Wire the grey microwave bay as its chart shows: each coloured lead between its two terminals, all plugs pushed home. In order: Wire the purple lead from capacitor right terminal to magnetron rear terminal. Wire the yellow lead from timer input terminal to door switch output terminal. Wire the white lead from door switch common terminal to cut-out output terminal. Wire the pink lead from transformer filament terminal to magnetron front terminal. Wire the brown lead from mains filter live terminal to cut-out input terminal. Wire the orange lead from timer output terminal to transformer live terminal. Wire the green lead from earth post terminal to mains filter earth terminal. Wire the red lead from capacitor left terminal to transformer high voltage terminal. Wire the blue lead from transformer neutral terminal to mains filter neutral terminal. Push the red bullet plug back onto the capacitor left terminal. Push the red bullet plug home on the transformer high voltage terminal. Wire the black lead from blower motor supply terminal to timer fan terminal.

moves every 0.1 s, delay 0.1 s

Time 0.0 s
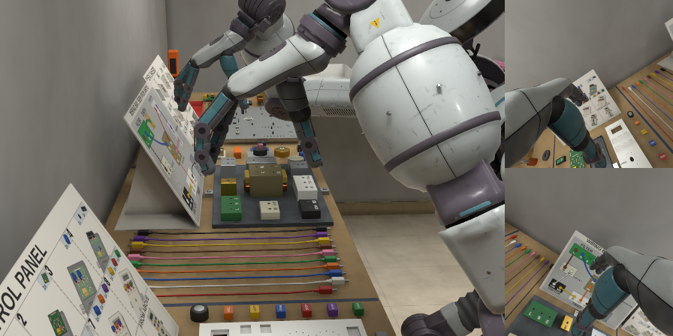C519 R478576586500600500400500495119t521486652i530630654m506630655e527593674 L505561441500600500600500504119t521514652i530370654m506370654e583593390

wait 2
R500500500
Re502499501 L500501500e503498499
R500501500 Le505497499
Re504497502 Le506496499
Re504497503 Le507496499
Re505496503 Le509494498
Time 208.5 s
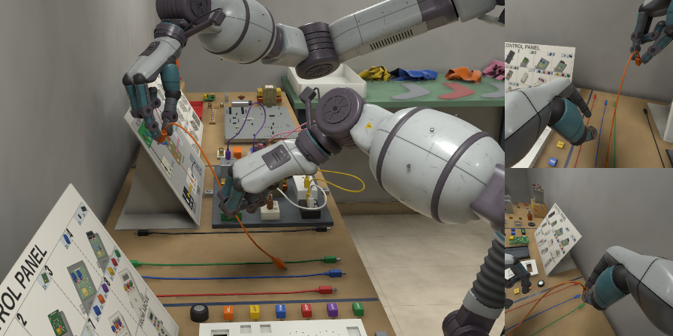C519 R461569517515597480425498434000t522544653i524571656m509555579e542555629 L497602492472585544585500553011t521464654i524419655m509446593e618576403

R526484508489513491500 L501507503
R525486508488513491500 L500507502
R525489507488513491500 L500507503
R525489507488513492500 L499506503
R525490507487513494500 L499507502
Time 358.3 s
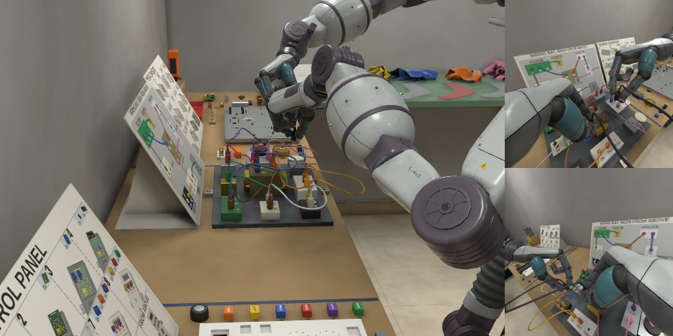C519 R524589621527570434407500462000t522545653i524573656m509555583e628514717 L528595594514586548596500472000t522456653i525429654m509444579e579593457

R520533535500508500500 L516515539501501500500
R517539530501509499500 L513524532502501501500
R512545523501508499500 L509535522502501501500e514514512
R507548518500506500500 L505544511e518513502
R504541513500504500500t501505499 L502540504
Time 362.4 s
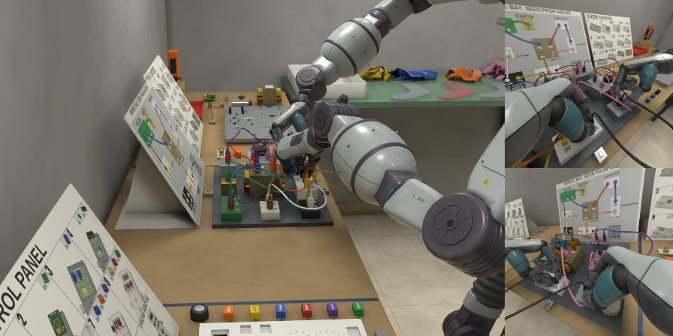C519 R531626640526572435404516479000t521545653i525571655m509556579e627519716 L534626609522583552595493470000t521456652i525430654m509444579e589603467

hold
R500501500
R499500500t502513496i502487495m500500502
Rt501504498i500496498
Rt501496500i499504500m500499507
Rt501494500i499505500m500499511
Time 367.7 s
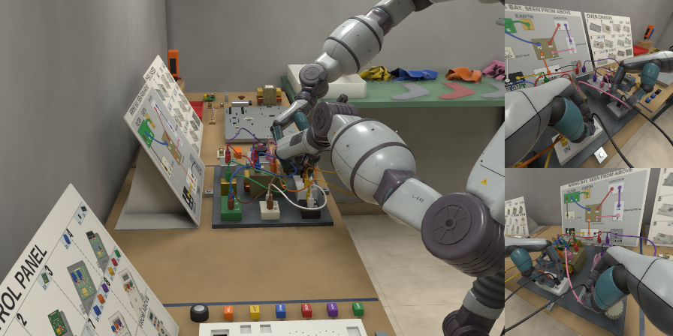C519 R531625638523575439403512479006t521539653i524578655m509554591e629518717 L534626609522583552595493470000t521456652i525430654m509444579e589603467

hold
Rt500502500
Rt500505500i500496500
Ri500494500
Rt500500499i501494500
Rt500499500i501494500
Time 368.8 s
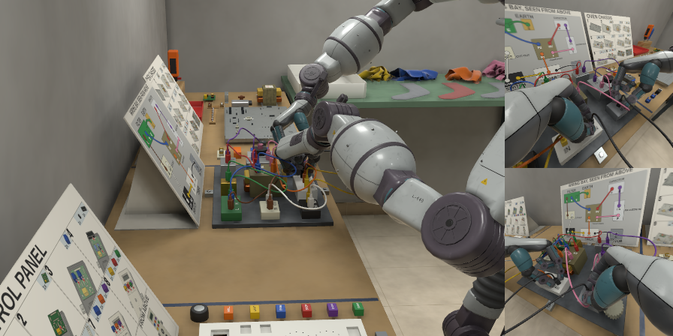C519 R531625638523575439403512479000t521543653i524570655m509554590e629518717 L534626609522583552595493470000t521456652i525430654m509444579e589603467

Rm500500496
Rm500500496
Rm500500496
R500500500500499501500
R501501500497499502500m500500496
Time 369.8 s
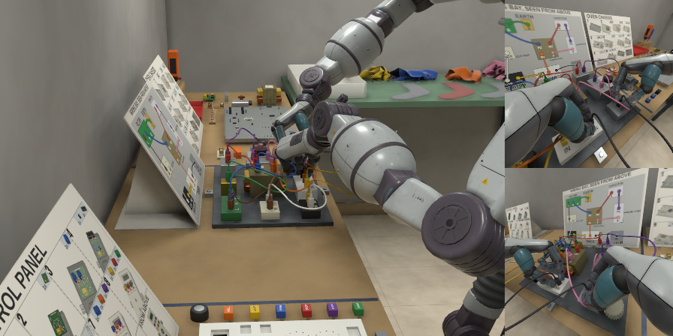C519 R532625638521573435403508478000t522544653i525570655m509554580e629518717 L534626609522583552595493470000t521456652i525430654m509444579e589603467

R500508500m500501499
R501509500
R501505500
R500498500
R500497500
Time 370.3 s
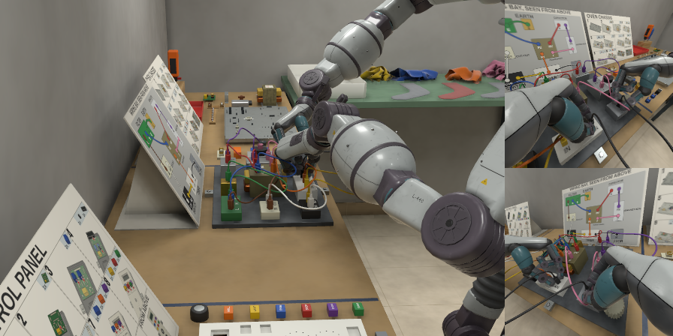C519 R532627638521573435403508478000t521544653i525570654m509556579e629519717 L534626609522583552595493470000t521456652i525430654m509444579e589604467

hold
hold
hold
hold
hold
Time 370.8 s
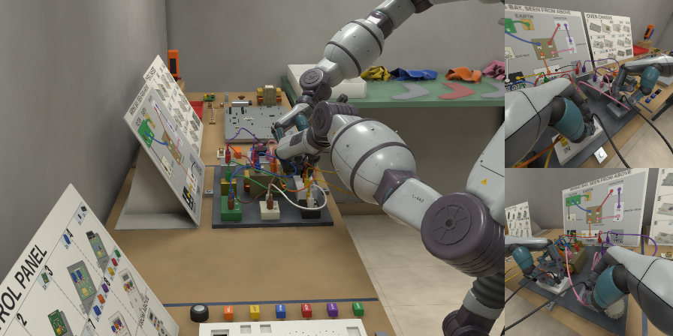C519 R532626638521573436403508478000t520544653i525570654m509556579e629519717 L534626609522583552595493470000t521456652i525430654m509444579e589604467

R499498501
hold
hold
hold
hold
Rt502509498i501492498
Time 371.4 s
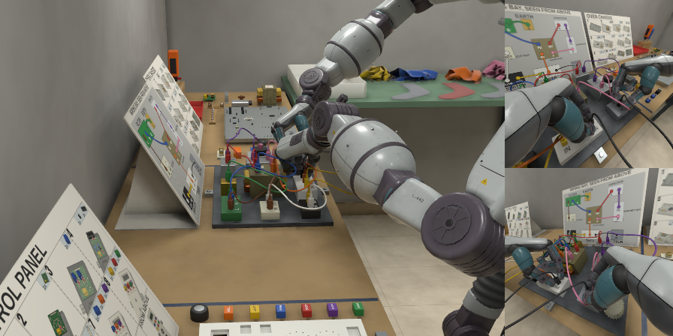C519 R532626638521573436403508478000t520544653i525570655m509556579e629519717 L534626609522583552595493470000t521456652i525430654m509444579e589603467

R499499500t501500500i500499500
Rt500499500i500501500
hold
Rt500500499i500501499
Ri500501500
R500498501t501497500i500504500
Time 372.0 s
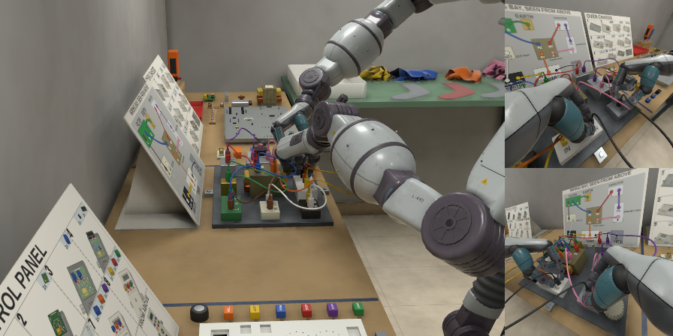C519 R531626638521573436403508478003t520541653i525572654m509556579e629519717 L534626609522583552595493470000t521456652i525430654m509444579e589603467

R499495502
R499496502m500500501
Rt501500500i499502500m500499506
Rm500498509
Rm500498509
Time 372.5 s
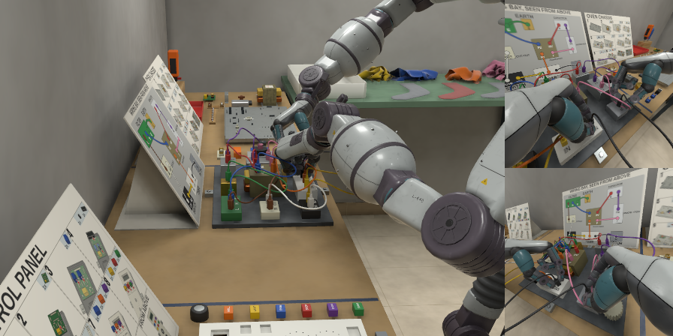C519 R531625638521573436403508478006t521539653i524576655m509554584e629518717 L534626609522583552595493470000t521456652i525430654m509444579e589603467

Rm500500506
Rm500501504
Rm500500503
R500501500m499500503
hold
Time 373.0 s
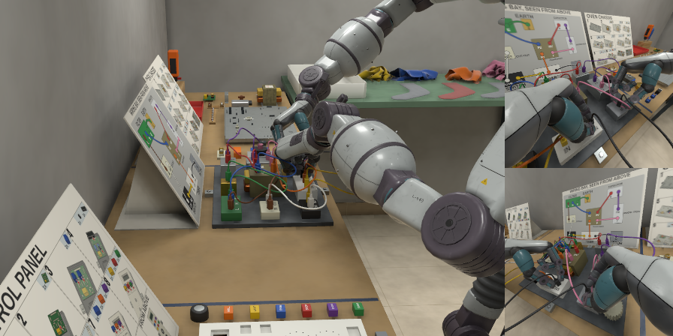C519 R531625638521573436403508478005t521539653i524576655m509554592e629518717 L534626609522583552595493470000t521456652i525430654m509444579e589603467

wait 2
Rt500503500i500498500
Rt500505500i500496500
hold
Rt500499500i500496500
Rt500499500i500496501
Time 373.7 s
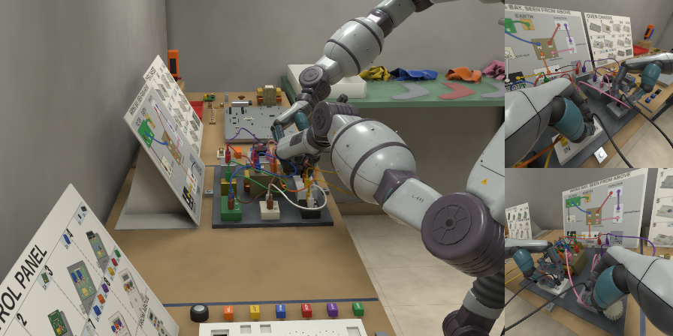C519 R531625638521573436403508478001t521542653i524573655m508554593e629518717 L534626609522583552595493470000t521456652i525430654m509444579e589603467

Rt500501500i500499500
Rt501508498i501495498m500500499
Rt502514496i502490495m501500496
Rt502518494i503486494
Rm500500496
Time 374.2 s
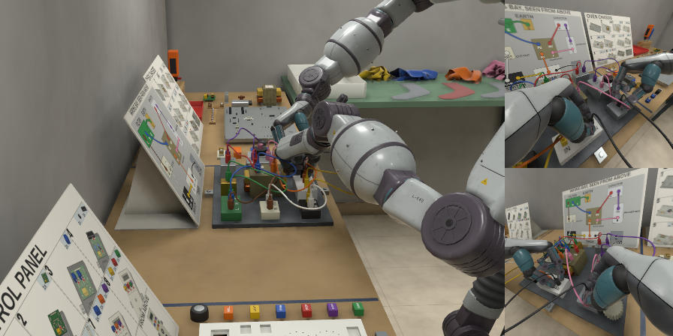C519 R531625638521573436403508478000t521544653i525570654m509554590e629518717 L534626609522583552595493470000t521456652i525430654m509444579e589604467

Ri502486495m500500496
Rm500500496
Rm500500496
Rm500500496
hold
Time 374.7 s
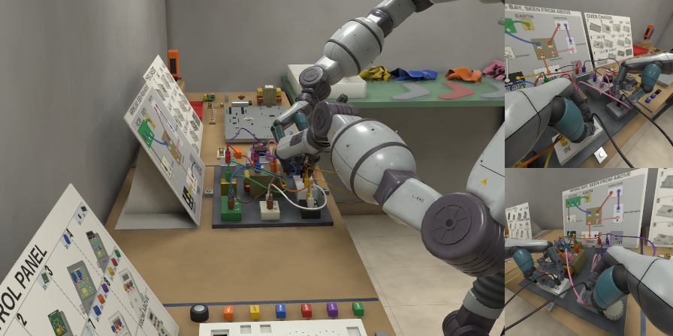C519 R531625638521573436403508478000t521544653i524571654m509554584e629518717 L534626609522583552595493470000t521456652i525430654m509444579e589603467

R500500500499499502500m500500496
R501500500499499504500
R502502500499500504500
R502503500m500501498
R501504500
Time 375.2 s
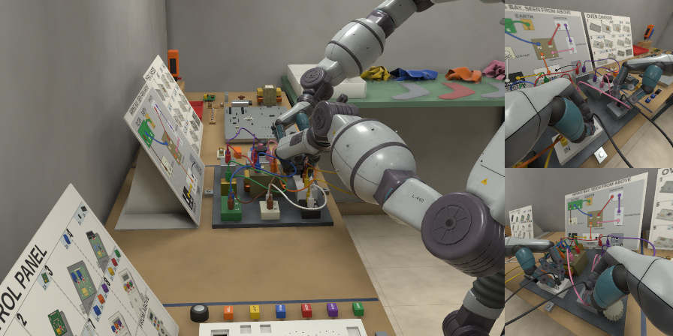C519 R532625638518574435403504477000t522544653i524571654m509554580e630518717 L534626609522583552595493470000t521456652i525430654m509444579e589603467

R500506499
R500508499
R501510499
hold
R501501500
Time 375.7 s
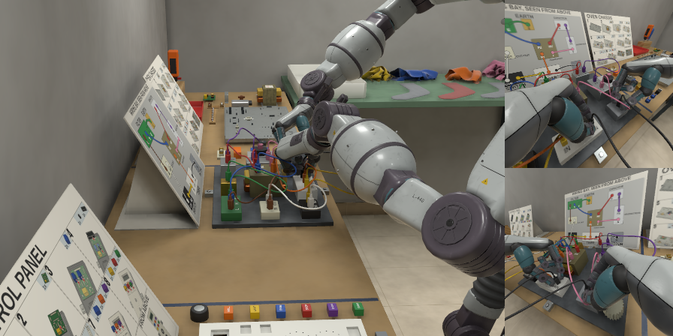C519 R532627638518573435403503477000t523544653i524571654m509555579e629520717 L534626609522583552595493470000t521456652i525430654m509444579e589604467

R500496501
hold
hold
hold
hold
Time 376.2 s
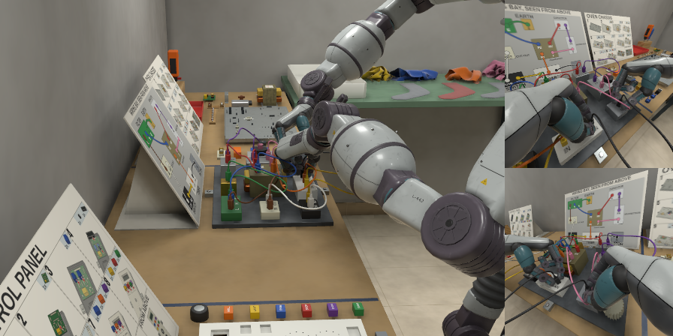C519 R532627638518574435403504477000t521544653i524571654m509555579e629519717 L534626609522583552595493470000t520456652i525430654m509444579e589604467

R500499500t501512497i502489497
R500500500t501504499i501496499
Rt500499500i500501500
hold
hold
R500500500t500500499i500501500
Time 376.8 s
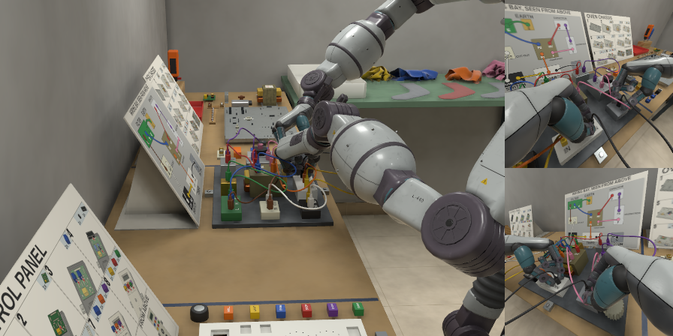C519 R532626638518574435403503477001t521542653i524573655m509555579e629519717 L534626609522583552595493470000t521456652i525430654m509444579e589603467

R499498501t500498500i499502500
R499495502
Ri500501500
R500498500t501499500m500500501
Ri500501500m500500502
Rt501498500i500502500m500499509
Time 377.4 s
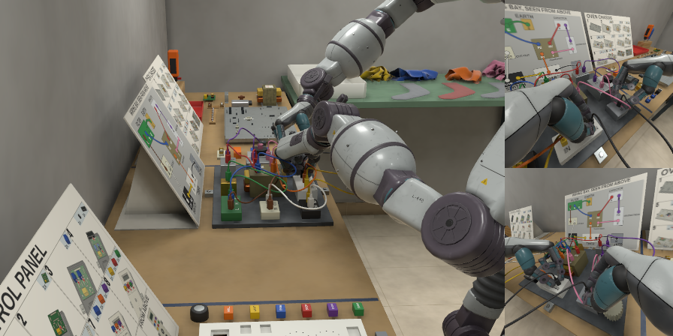C519 R532625638518574435403504477004t521541653i524574655m509555579e630518717 L534626609522583552595493470000t521456652i525430654m509444579e589603467

Rm500499506
Rt500500501i500499500m500500511
Rt500503500i500496500
Rt500504500
Rt500505500i500496500
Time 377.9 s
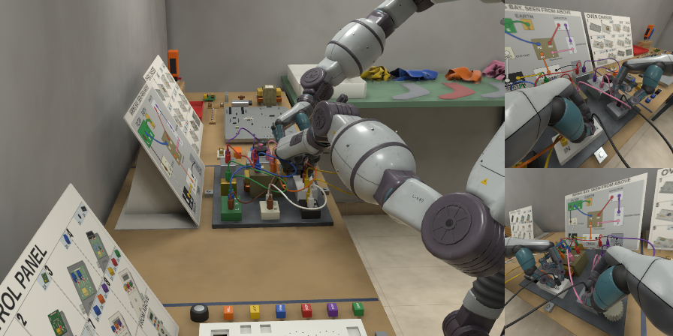C519 R532625638518574435403504477004t522540653i524575655m509554591e630518717 L534626609522583552595493470000t521456652i525430654m509444579e589603467

Rt500501500i501496500
Rt500502499i500498499
Rt500508497i501492497m500499498
Rt501514495i502487495m500499496
Rt502516495i503486495
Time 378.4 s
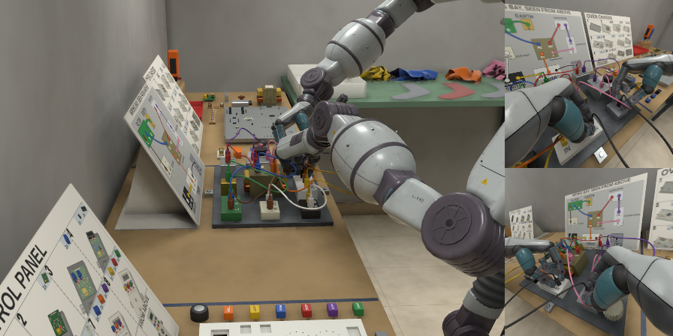C519 R532625638518574435403504477000t521543653i524571654m509554592e630518717 L534626609522583552595493470000t521456652i525430654m509444579e589603467

Rm500500496
Rt502514496i502486495m500500496
Rm500500496
Rm500500496
hold
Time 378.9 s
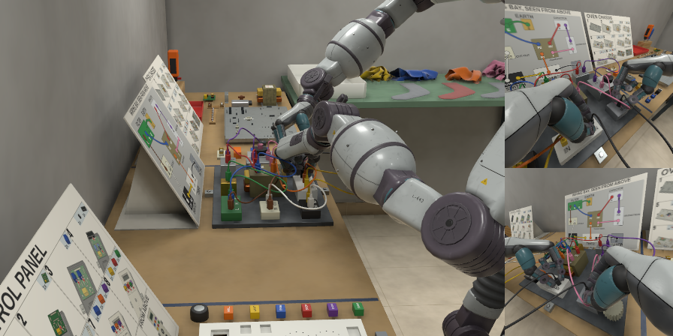C519 R532625638518574435403504477000t521544653i524570654m509554586e630518717 L534626609522583552595493470000t521456652i525430654m509444579e589603467

R500501500499500502500m500500496
R501502500498500502500
R501503500
R500504500m500501498
R500505500
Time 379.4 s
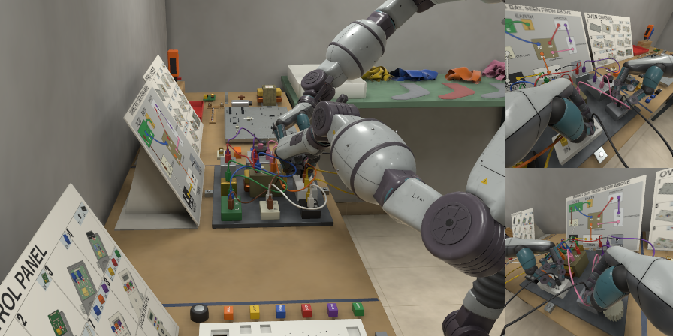C519 R532625638517573434403501477000t522544653i524570654m509554581e630519717 L534626609522583552595493470000t520456652i525430654m509444579e589603467

R500507500
R501510499
R501511499500500500500
R500503499
R500497501
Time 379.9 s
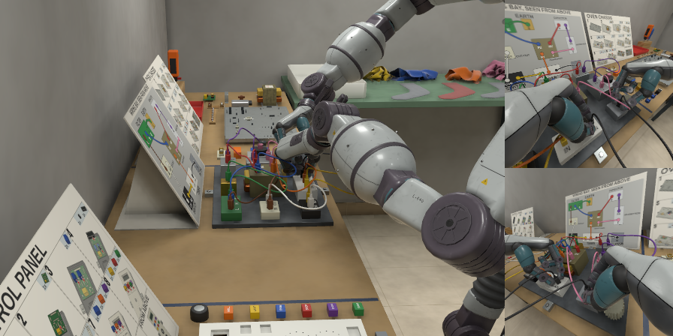C519 R532628638517573433403501477000t523543653i524570654m509555579e629520716 L534626609522583552595493470000t521456652i525430654m509444579e589604467

R500496501
hold
hold
hold
hold
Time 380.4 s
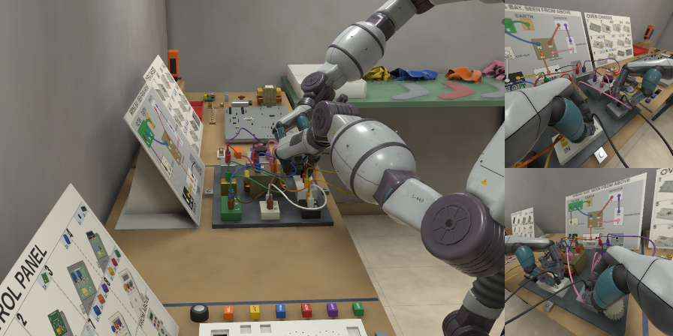C519 R532627638517573433403501477000t521543653i524570654m509555579e629520717 L534626609522583552595493470000t520456652i525430654m509444579e589604467

hold
R500498501
hold
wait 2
R499498500t501508498i501493498
Rt501500500i500499500
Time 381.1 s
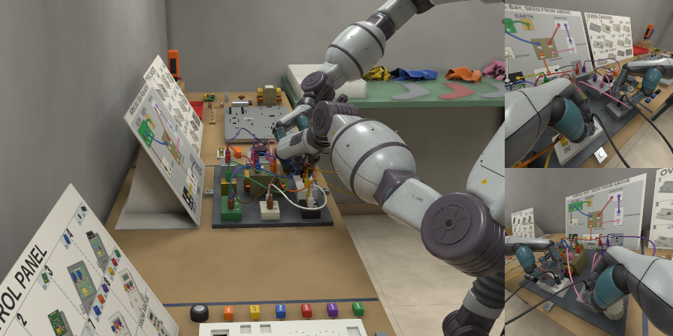C519 R532627638517573433403501477000t521543653i524570654m509555579e630519717 L534626609522583552595493470000t520456652i525430654m509444579e589603467

R500499500t500499500i500501500
hold
Rt501500500i500501500
R500500501t501499500i500501500
R500497501t501498500i500502500
R499494501
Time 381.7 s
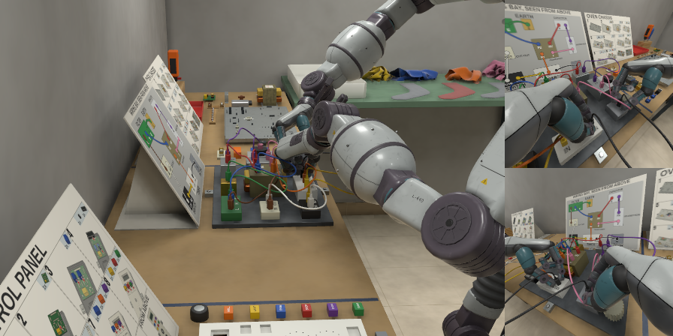C519 R532626638517573433403501477003t521541653i524573655m509555579e630519717 L534626609522583552595493470000t520456652i525430654m509444579e589603467

hold
R500499501i499502500m500500502
Ri499502500m500499509
Ri499502500m500500507
Rm500500504
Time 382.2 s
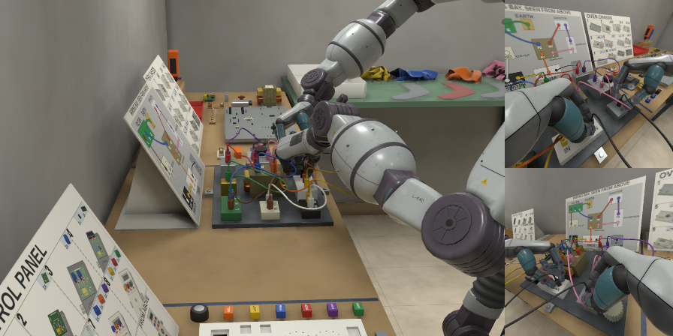C519 R532624638517573433403501477005t521540653i524575655m509554585e630518717 L534626609522583552595493470000t520456652i525430654m509444579e589603467

Ri500501500m500500503
Rm500500503
R500501500
Rm500500503
hold
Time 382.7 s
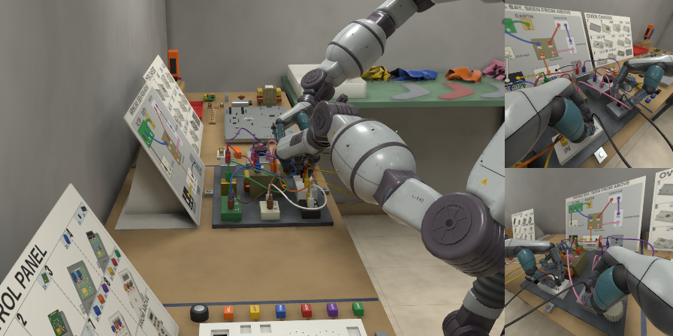C519 R532625638517573433403501477006t521540653i524577655m509555589e630518717 L534626609522583552595493470000t520456652i525430654m509444579e589603467

Rm500500503
hold
Rt500503500i500498500
Rt500504500i500496500
Rt500504500
Rt500504500i501496500
Rt500499500i501496500
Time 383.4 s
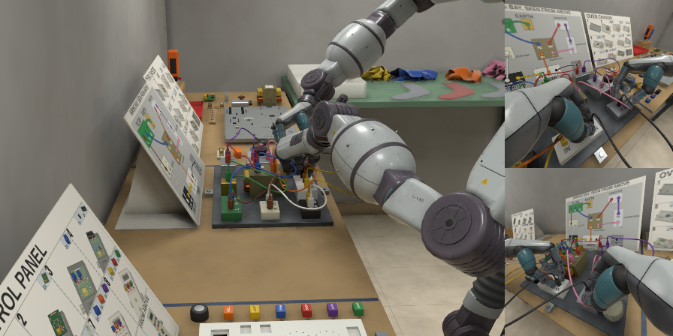C519 R532625638517573433403501477001t521542653i524573655m509554593e630518717 L534626609522583552595493470000t520456652i525430654m509444579e589603467

Rt500501500i500499500
Rt501507498i501495498m500500499
Rt501514496i501490496m500499496
Rt501517494i502486494
Ri502486495m500500496
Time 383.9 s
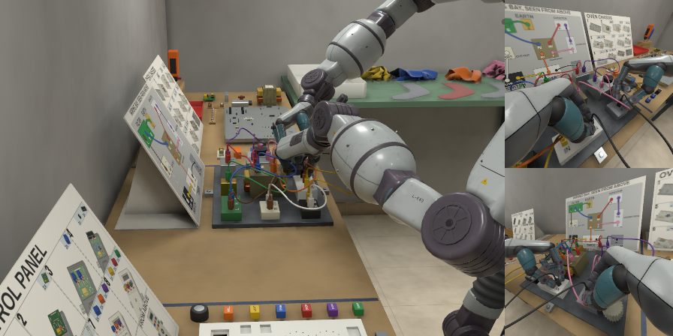C519 R532625638517573433403501477000t522543653i524571654m509554591e630518717 L534626609522583552595493470000t520456652i525430654m509444579e589603467

Rt502516495m500500496
Rm500500496
Rt502515495m500500496
Rm500500496
hold
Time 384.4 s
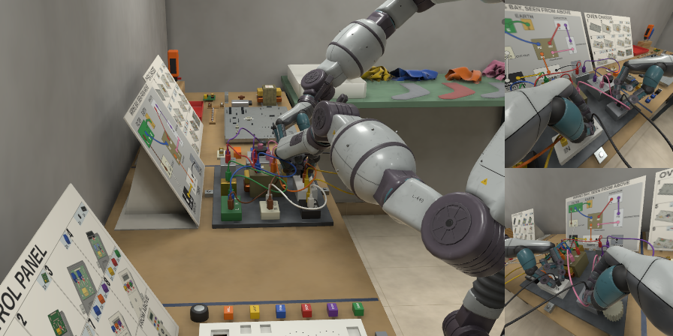C519 R532625638517573433403501477000t521544653i524571654m509554584e630518717 L534626609522583552595493470000t520456652i525430654m509444579e589603467

R500500500500500501500m500500496
R501501499501500503500
R501502499501500503500
R500503499m500502498
R500504500
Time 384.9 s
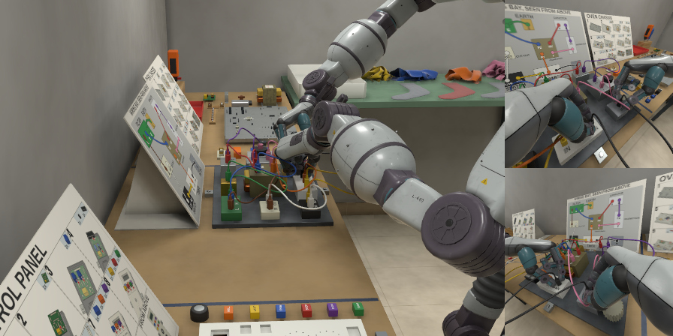C519 R532625638515574434403499477000t522545653i524571654m509554580e631518717 L534626609522583552595493470000t520456652i525430654m509444579e589603467

R500506500
R500508500
R500511499
hold
R499499500
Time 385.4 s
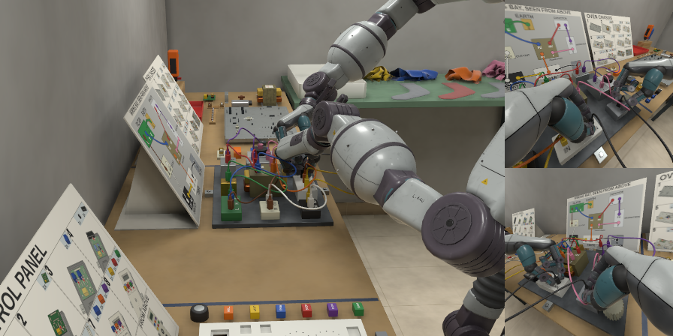C519 R532627638515574434403498477000t523545653i524571654m509556578e630520717 L534626609522583552595493470000t520456652i525430654m509444579e589604467

R500496501
hold
hold
R499498500
hold
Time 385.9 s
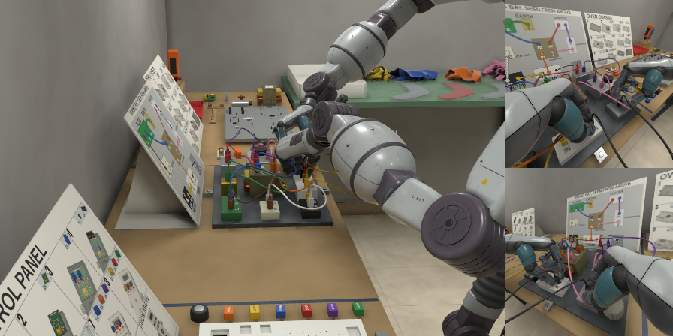C519 R532627638515574434403498477000t522545652i524572654m509556578e630519717 L534626609522583552595493470000t520456652i525430654m509444579e589604467

R499499500t501507498i501492498
R499500500t501500500i500499500
R500501500t500499500i500501500
hold
Rt500500499i500501500
Rt500499500i500501500
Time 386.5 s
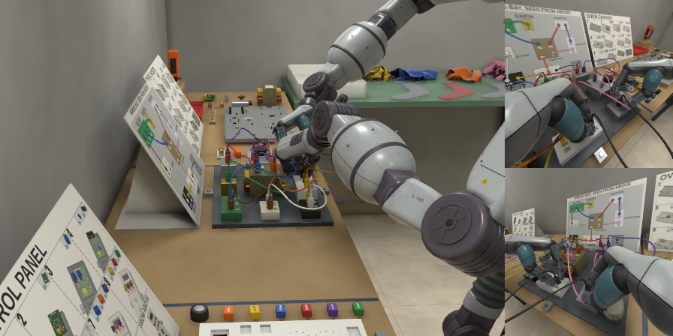C519 R532627638514574434403498477002t522542653i524573655m509556578e630519717 L534626609522583552595493470000t520456652i525430654m509444579e589603467

R500499500i500502500
R500495501t500499500
R500494502
R500496501t500499500m500500502
Rt500499500i499501500m500496505
Rt500498500m500498508
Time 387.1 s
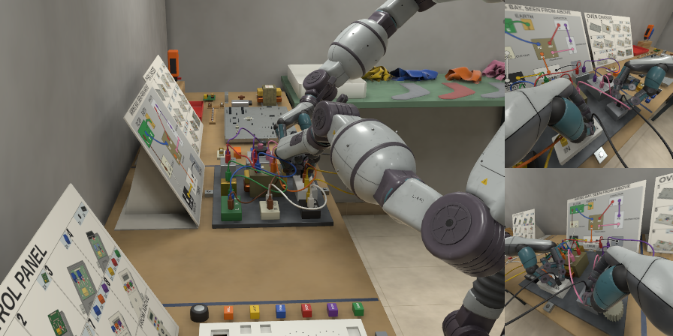C519 R532625638514574434403498477004t521541653i524575655m509556579e631518717 L534626609522583552595493470000t520456652i525430654m509444579e589603467

Ri500501500m500500505
Rt500502501i500497500m499501510
Rt500503501i500496500
Rt500504500i500495500
Rt500505500i501495500
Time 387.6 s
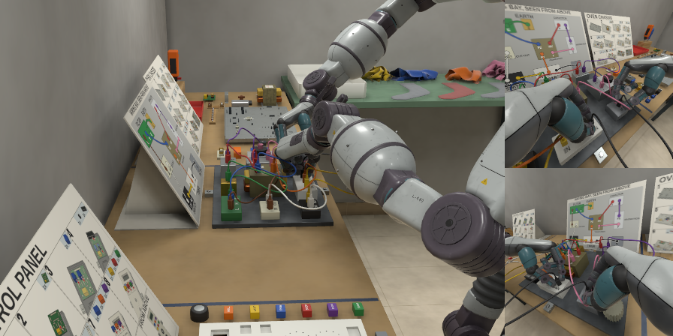C519 R532625638514574434403498477001t521542653i524573655m508554592e631518717 L534626609522583552595493470000t520456652i525430654m509444579e589603467

Rt500503500i500500499
Rt501506498i501494498m500500499
Rt501512496i502488496m500500496
Rt502516494i503483494
Rm501500496
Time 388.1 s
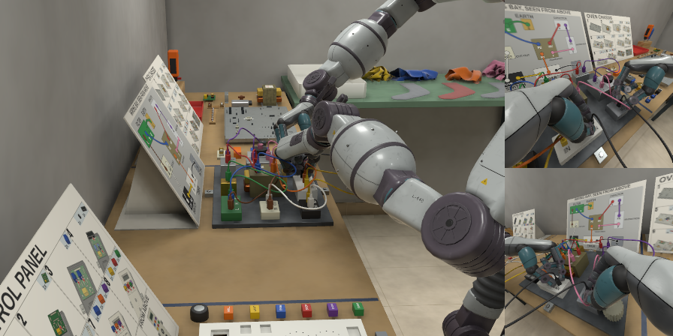C519 R532625638515574434403498477000t522545653i524571655m508554589e631518717 L534626609522583552595493470000t520456652i525430654m509444579e589603467

Rm501500496
Rm500500496
Rm500500496
hold
R499499501499499500500m500500496
R499498501498500500500
